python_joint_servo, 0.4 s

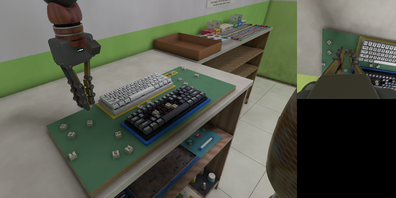R joints -47 39 23 69 0 48 25, 509 523 87, 0 1 -100, 38 -92 -1, 14. Torso joints 257. Camera 45 595 364, 72 -43 -54, -53 -85 -3
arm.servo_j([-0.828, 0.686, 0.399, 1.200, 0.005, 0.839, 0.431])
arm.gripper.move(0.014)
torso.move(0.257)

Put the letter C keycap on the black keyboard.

arm.servo_j([-0.816, 0.453, 0.513, 1.474, 0.009, 0.695, 0.513])
arm.gripper.move(0.013)
